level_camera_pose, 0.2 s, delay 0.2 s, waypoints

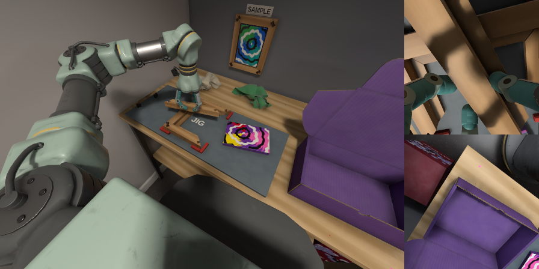R 494 199 -11, 0 100 0, -88 0 48, 142, tips 0 -82 147, 71 41 147, -71 41 147. L -47 397 486, 1 100 0, 30 0 95, 34, tips 0 28 147, 20 -13 146, -19 -13 146. Base. Head 29 50. Camera 492, 0 77 64, 100 0 0
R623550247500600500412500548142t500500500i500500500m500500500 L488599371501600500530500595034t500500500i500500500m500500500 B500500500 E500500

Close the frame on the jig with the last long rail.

L503599361501600500456501590020t500491498i498505499m503505499 B501500500
